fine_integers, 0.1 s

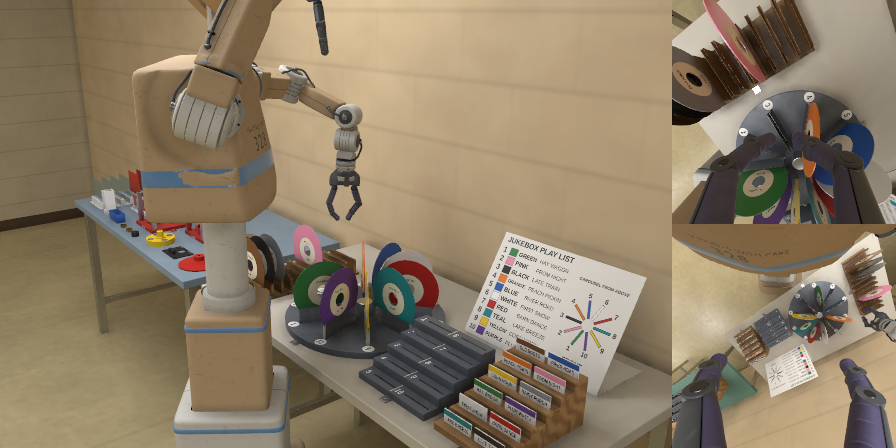R 236 58 790, 14 0 -99, 0 100 0, 126, tips 0 -74 146, 0 74 147. L 285 517 258, -6 0 -100, 99 14 -6, 17, tips 0 17 146, 0 -17 147. Base. Camera 237 -1470 880, 1 95 -31, 100 -2 -1
23557,5776,78982,-14,29989,59,12610,0,-7439,14612,0,7363,14674,28455,51740,25820,-20334,-23369,635,1743,0,1725,14571,0,-1677,14669,0,0,0

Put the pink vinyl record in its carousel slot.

23633,5727,78984,-8,29991,61,12610,0,-7436,14613,0,7360,14675,25029,55484,24632,-18886,-24586,698,1734,0,1714,14570,0,-1675,14662,8,-6,1
